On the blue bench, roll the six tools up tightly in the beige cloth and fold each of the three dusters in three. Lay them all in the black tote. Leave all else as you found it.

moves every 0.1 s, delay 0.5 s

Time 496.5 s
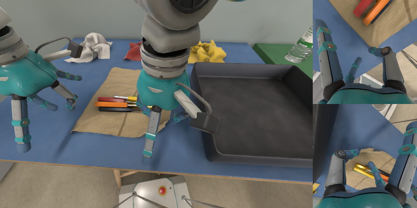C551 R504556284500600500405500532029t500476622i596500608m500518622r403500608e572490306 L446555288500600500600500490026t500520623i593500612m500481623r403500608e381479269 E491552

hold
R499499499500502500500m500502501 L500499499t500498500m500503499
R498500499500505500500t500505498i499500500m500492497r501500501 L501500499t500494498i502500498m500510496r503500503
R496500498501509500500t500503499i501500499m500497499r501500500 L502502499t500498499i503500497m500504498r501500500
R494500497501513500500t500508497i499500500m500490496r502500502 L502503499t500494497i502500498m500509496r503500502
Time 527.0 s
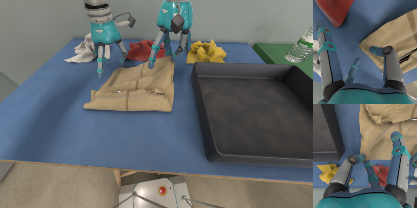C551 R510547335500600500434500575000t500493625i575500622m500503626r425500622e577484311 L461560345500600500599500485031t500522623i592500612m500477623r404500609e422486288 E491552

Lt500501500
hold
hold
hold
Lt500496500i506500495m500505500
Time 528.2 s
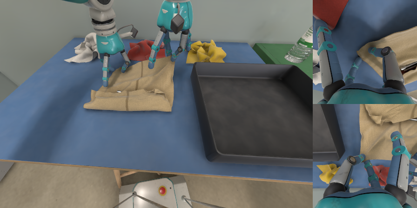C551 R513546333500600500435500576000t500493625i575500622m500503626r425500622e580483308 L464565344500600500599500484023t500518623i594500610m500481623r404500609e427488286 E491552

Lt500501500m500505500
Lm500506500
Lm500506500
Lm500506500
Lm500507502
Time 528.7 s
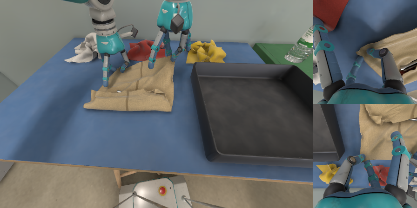C551 R513546333500600500435500576000t500493625i575500622m500503627r425500622e580483308 L465565344500600500599500484013t500514623i596500609m500488623r404500609e427488286 E491552

Lm500507501
Lt500498499m500507499
Lt500492497i499500501m500510492r502500502
Lt500487494i496500503m500517486r505500504
Lt500486493i493500506m500518485
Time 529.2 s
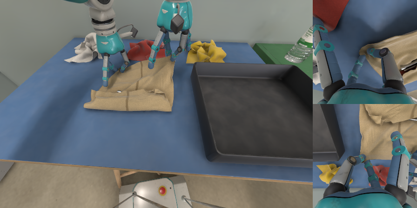C551 R513546333500600500435500576000t500494625i575500622m500503627r425500622e580483308 L464565344500600500599500484007t500516623i596500609m500495624r404500609e427488286 E491552

Lm500519486r505500504
Li495500504r505500504
Li495500504r505500504
Lr506500504
Li497500502r506500504
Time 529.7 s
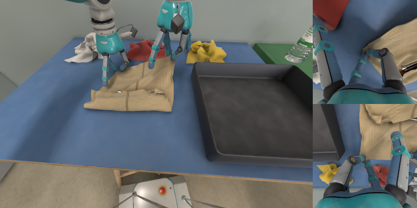C551 R513546332500600500435500576000t500494625i575500622m500503627r425500622e580483308 L464565344500600500599500484000t500513622i593500611m500500624r407500611e427488286 E491552

Lr506500504
Li499500501r506500503
Lr504500502
hold
Lr503500501
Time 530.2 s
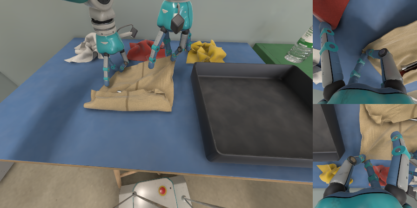C551 R513546333500600500435500576000t500494625i575500622m500503627r425500622e580483308 L464565344500600500599500484000t500513622i587500616m500500624r414500617e427488286 E491552

hold
Lr503500501
Lr502500501
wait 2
L500499498
L500497498
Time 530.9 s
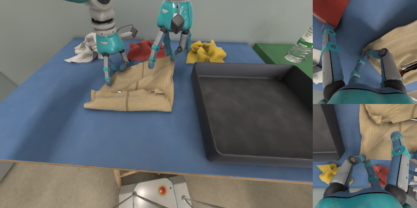C551 R513546333500600500435500576000t500494625i575500622m500503627r425500622e580483308 L464565344500600500599500484000t500513622i585500618m500500624r424500622e427488286 E491552

L499493498
L498489499
L497487499
L497488498
L497489498
L498491498
L498492499
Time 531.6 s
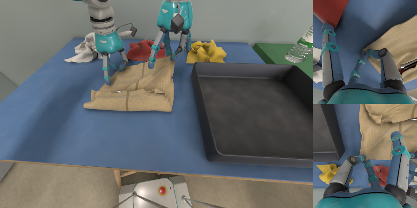C551 R510547335500600500434500575000t500494625i575500622m500503627r425500622e577484311 L460563345500600500599500485000t500513622i585500618m500500624r425500622e423487288 E491552

L499494499
hold
L500498499
hold
hold
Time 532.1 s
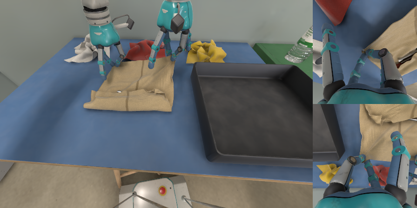C551 R510547335500600500434500575000t500494625i575500622m500503627r425500622e577484311 L459558345500600500599500485000t500513622i585500618m500500624r425500622e419485288 E491552

R500497497 L499495498500499500500
R500495495 L498491496500498500500
R500493492 L498486494500497500500
R500491490 L498483492500496500500
R500491489 L497482490
R500491489 L498483488
R500492489 L498484487
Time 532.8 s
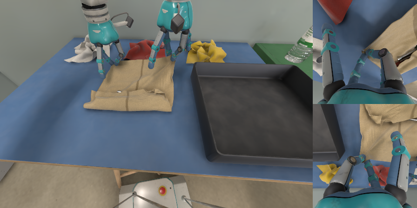C551 R510547334500600500434500575000t500494625i575500622m500503627r425500622e577484311 L458557344500600500599500486000t500513622i585500618m500500624r425500622e417483288 E491552

R500492489 L498484487
R500493488 L499485486
R499493488 L499486485
R499494488 L499488484
R499494487 L498489483
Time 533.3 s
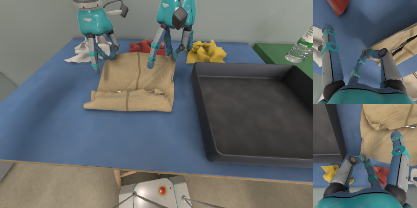C551 R510543329500600500434500575000t500494625i575500622m500503627r425500622e579482311 L457548339500600500600500490000t500513622i585500618m500500624r425500622e409478288 E491552

R500495487 L499490482
R500495487 L499491482
R500496487 L499493481
R500497487 L499494481
R500497488501500500500 L498495482
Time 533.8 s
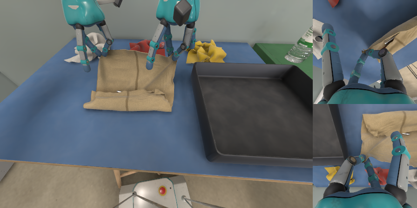C551 R509540323500600500434500575000t500494625i575500622m500503627r425500622e580482311 L457542332500600500600500490000t500513622i585500618m500500624r425500622e402474286 E491552

R499497490 L499496484
R499498492 L499497487
R500498494 L499498491
R500498496 L499498495
hold
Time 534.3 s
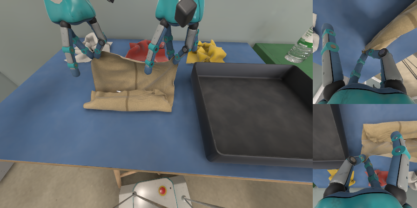C551 R509538316500600500434500575000t500494625i575500622m500503627r425500622e581482311 L456538321500600500600500490000t500513622i585500618m500500624r425500622e396472283 E491552

R500499499
hold
hold
L501499499
hold
